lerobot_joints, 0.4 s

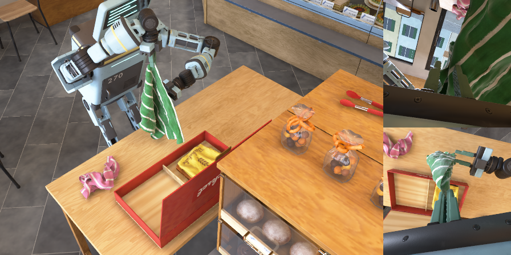R joints 151 9 -83 65 -60 116 -139, 455 -43 511, 0 0 -100, -41 91 0, 2. L joints 95 48 -83 121 137 -21 -56, 401 -12 254, -3 -99 -17, 99 -1 -10, 23. Torso joints 435. Base. Camera 1579 -834 1433, -54 48 -69, 68 73 -2
{"right_j1.pos": 150.6, "right_j2.pos": 9.5, "right_j3.pos": -82.6, "right_j4.pos": 65.3, "right_j5.pos": -59.7, "right_j6.pos": 115.6, "right_j7.pos": -139.0, "right_grip.pos": 2, "left_j1.pos": 95.0, "left_j2.pos": 47.7, "left_j3.pos": -83.2, "left_j4.pos": 121.4, "left_j5.pos": 136.6, "left_j6.pos": -21.3, "left_j7.pos": -56.4, "left_grip.pos": 21, "t1.pos": 434.5, "forward.pos": 0.0, "left.pos": 0.0, "turn_left.pos": 0.0}

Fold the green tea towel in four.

{"right_j1.pos": 150.6, "right_j2.pos": 9.5, "right_j3.pos": -82.6, "right_j4.pos": 65.3, "right_j5.pos": -59.7, "right_j6.pos": 115.6, "right_j7.pos": -139.0, "right_grip.pos": 5, "left_j1.pos": 94.9, "left_j2.pos": 47.7, "left_j3.pos": -83.2, "left_j4.pos": 121.5, "left_j5.pos": 136.6, "left_j6.pos": -21.3, "left_j7.pos": -56.3, "left_grip.pos": 9, "t1.pos": 434.5, "forward.pos": 0.1, "left.pos": 0.0, "turn_left.pos": 0.0}
